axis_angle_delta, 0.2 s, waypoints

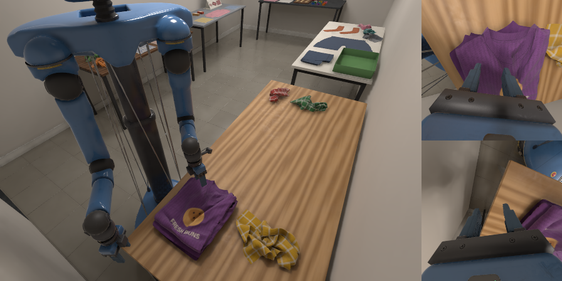R 514 -224 924, 9 5 -99, -88 48 -5, 49. L 342 176 938, 12 9 -99, 98 14 13, 47. Base. Camera 952 -16 1798, -67 28 -68, 42 91 -4

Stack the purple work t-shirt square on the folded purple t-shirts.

right position: 0.0 0.0 0.0
left position: -2.7 -1.2 -1.3; rotation: -0.27 0.05 0.96 9.4; gripper: 5.0
base: 0.0 0.0 0.0
